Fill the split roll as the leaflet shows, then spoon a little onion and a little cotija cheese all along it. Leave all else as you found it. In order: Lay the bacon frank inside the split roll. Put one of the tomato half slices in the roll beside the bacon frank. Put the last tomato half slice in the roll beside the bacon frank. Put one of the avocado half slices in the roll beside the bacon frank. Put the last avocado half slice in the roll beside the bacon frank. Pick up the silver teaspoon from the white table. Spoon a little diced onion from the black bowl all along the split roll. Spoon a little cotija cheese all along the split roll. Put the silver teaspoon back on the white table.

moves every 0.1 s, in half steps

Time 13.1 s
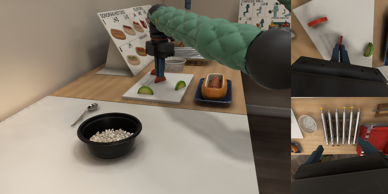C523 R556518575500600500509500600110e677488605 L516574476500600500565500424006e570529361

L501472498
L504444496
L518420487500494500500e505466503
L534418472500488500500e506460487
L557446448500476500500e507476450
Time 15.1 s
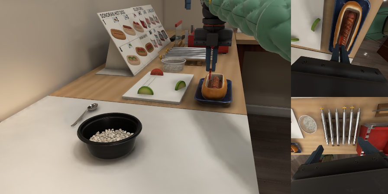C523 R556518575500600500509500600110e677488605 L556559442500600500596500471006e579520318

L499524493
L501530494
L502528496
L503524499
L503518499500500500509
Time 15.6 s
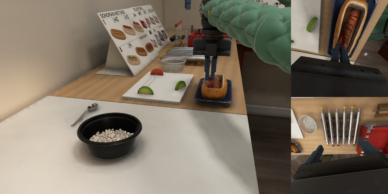C523 R556518575500600500509500600110e677488605 L555567441500600500596500471006e578524317

L503508499
hold
hold
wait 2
L501474498
L498452504500496500507
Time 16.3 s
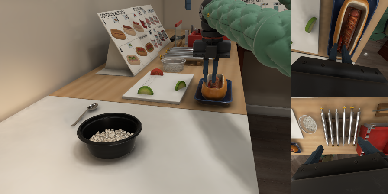C523 R556518575500600500509500600110e677488605 L555567441500600500596500471015e578524317

L482454527500478500500e491474540
L462470553500458500500e483474570
L449484571500444500500e479484581
L445494578502438501500e478490592
L443498579502438501500e480492597
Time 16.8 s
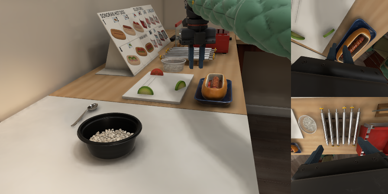C523 R556518576500600500509500600110e677488605 L545560456501600500599499511022e575517334

L442498580501436503500
L445498578501438503500
L444498580501436503500
L444498577499438502500e494498609
L443498579502438501500e499496614
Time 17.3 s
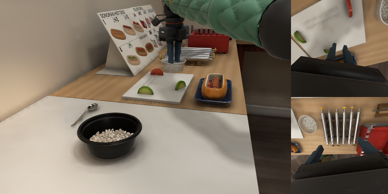C523 R556518575500600500509500600110e677488605 L528560479501600499575500566022e572514360

L444498577502438501500
L444498575501438503500
L454496564501448503500
L467498548501462503500
L481504524501478503500
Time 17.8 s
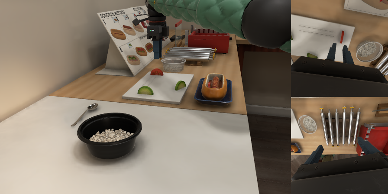C523 R556518575500600500509500600110e677488605 L515561497501600500534500594022e574515385

L495510506501490503500
L500508500
hold
hold
hold
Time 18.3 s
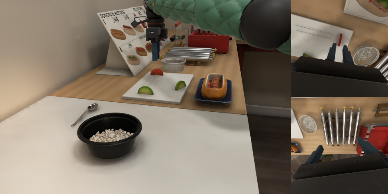C523 R556518575500600500509500600110e677488605 L514563499500600500530500595022e574516387

L504512497
L504528497500502500500e498522517
L504538497e497524519
L503538499
L503532499
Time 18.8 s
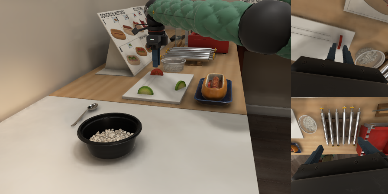C523 R556518575500600500509500600110e677488605 L514571499500600500531500595022e573519386

L504520497
L504508497
hold
L503496499500500500487
hold
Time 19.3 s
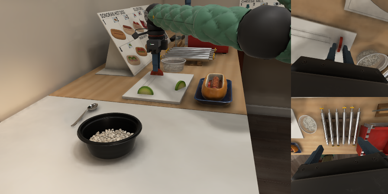C523 R556518575500600500509500600110e677488605 L514574499500600500531500595022e573521386

hold
L504496497500500500497
hold
L504498497500500500503
hold
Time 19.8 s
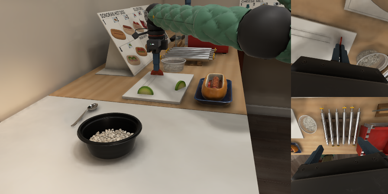C523 R556518575500600500509500600110e677488605 L514574499500600500531500595006e573521386

hold
hold
hold
L501496498
hold
hold
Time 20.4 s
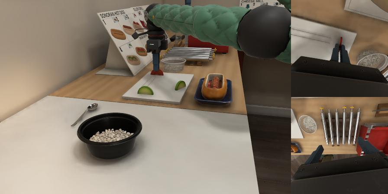C523 R556518575500600500509500600110e677488605 L514574499500600500531500595007e573521386

hold
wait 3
L504496497502500501506
hold
L503496499500500500500
hold
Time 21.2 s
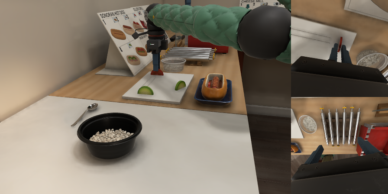C523 R556518575500600500509500600110e677488605 L514574499500600500531500595013e573521386

L503498499500500500495
hold
L502496496
hold
hold
hold
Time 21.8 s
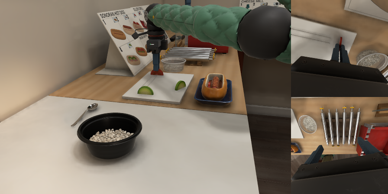C523 R556518575500600500509500600110e677488605 L514574499500600500531500595006e573521386

L503472499
L504444496500502500500
L516422486500512500500e508468506
L529418474500524500500e506464487
L547444456500544500500e499482457
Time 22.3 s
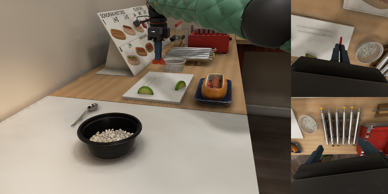C523 R556518575500600500509500600110e677488605 L517560496500600500539500592006e574513382

L564478440500560500500e492502431
L570498432501566498500e490516421
L571498435501566498500e494514428
L573498434498568499500e497514429
L573498434498568499500e498518432
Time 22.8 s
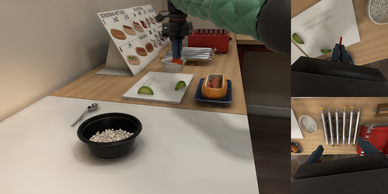C523 R556518575500600500509500600110e677488605 L535557479499600500585501553006e573513358

L570498437499566497500e500520433
L573498434499568497500e502522434
L573498436501568498500e504522435
L569500438501564498500
L559498445498554499500
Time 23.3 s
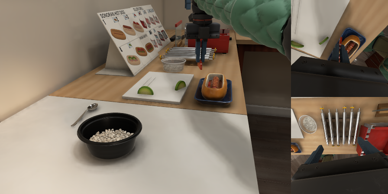C523 R556518575500600500509500600110e677488605 L553557462500600501600500493006e574516337

L547500456498544499500
L528506476499526497500
L513512488499512497500
L506508496
L504502497500500500500
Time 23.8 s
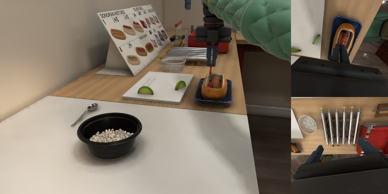C523 R556518575500600500509500600110e677488605 L560559456501600500596499471006e575520331

hold
hold
L503510499
L504526500
L503532499
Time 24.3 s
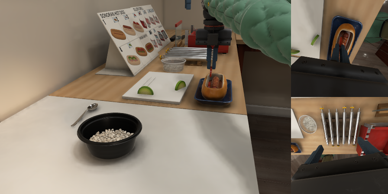C523 R556518575500600500509500600110e677488605 L560563456501600500596499471006e575521331

L501530498
L503524499e496512507
L504516500500500500509e497508505
L504506497e496510507
hold
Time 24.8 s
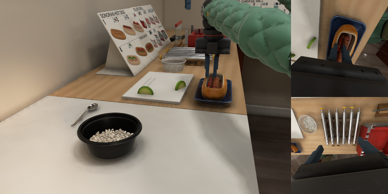C523 R556518575500600500509500600110e677488605 L560569456501600500596499471015e574524331

hold
hold
hold
L503474499
L496452498501496503500
L474454494501476503500
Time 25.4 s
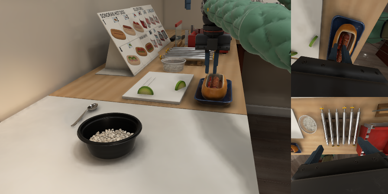C523 R556518575500600500509500600110e677488605 L560566456500600500596500472015e575522331

L446468486500456500500
L428484484500446500500e501490507
L421494483500440500500e499492511
L420496482500436500500e498496513
L424498482502438501500e495498518
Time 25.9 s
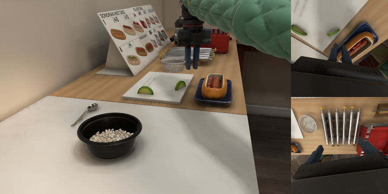C523 R556518575500600500509500600110e677488605 L540560452501600500597499524015e575518331

L422498481501438503500
L420496482499438502500
L420498482499438502500
L420498482499438502500e494500530
L420498480501438503500e492498534
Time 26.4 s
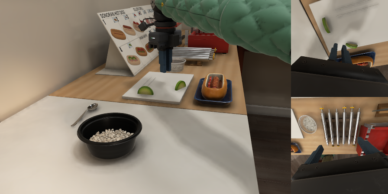C523 R556518575500600500509500600110e677488605 L518561448500600499567500574015e575517335

L426496483501442503500e493500537
L440496486500450500500
L454498488500462500500
L475506492499478502500
L491512496
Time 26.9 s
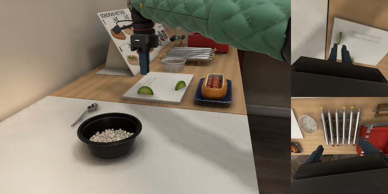C523 R556518575500600500509500600110e677488605 L502561445501600499531500595015e574516340

hold
L503498499502500501500
L503496499
hold
L503500499
